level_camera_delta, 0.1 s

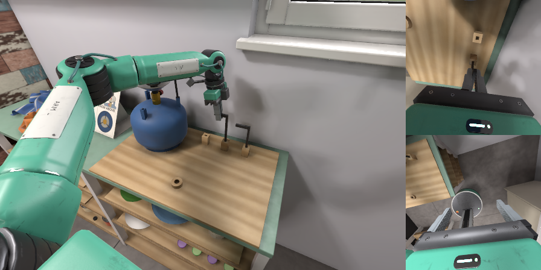R 391 134 193, 0 100 0, 88 0 -48, 110. L 63 399 624, 16 98 -8, 43 0 90, 8. Base. Head 29 38. Camera 568, 0 62 79, 100 0 0

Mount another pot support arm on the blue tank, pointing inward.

R500500499 L494465499500506500492 B500500500
